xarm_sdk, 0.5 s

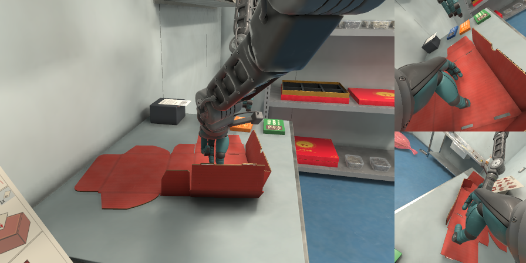R -33 -207 966, 0 9 -100, 6 99 9, 27, tips 16 18 106, 16 76 107, 6 44 74, -10 40 66. L 72 36 898, 0 0 -100, -9 100 0, 64, tips 15 -7 125, 24 -86 126, 6 -86 125, -10 -40 66. Base. Camera 106 733 1254, 2 -94 -35, -100 -2 0
right.set_servo_cartesian([-32.9, -207.4, 966.1, 174.9, -0.2, 176.7])
right.set_gripper_position(243)
right.move_thumb(16.0, 17.5, 106.4)
right.move_index(16.1, 76.1, 107.3)
right.move_middle(5.9, 43.9, 74.4)
right.move_ring(-10.0, 40.3, 66.1)
left.set_servo_cartesian([71.8, 36.2, 898.2, 179.9, 0.3, -174.7])
left.set_gripper_position(570)
left.move_thumb(15.1, -6.7, 124.6)
left.move_index(23.8, -86.2, 125.7)
left.move_middle(6.4, -85.9, 125.5)
left.move_ring(-9.9, -40.4, 66.2)
base.move(0.0, 0.0, 0.0)

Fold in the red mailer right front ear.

right.set_servo_cartesian([-83.6, -223.7, 880.1, 173.7, 0.0, 179.4])
right.set_gripper_position(245)
right.move_thumb(16.4, 17.5, 106.7)
right.move_index(15.7, 76.3, 107.7)
right.move_middle(6.0, 43.9, 74.5)
right.move_ring(-10.0, 40.3, 66.3)
left.set_servo_cartesian([71.3, 36.7, 865.8, 179.9, 0.3, -174.7])
left.set_gripper_position(579)
left.move_thumb(15.1, -7.4, 124.7)
left.move_index(23.9, -87.7, 125.8)
left.move_middle(6.4, -86.9, 125.4)
left.move_ring(-9.9, -40.4, 65.9)
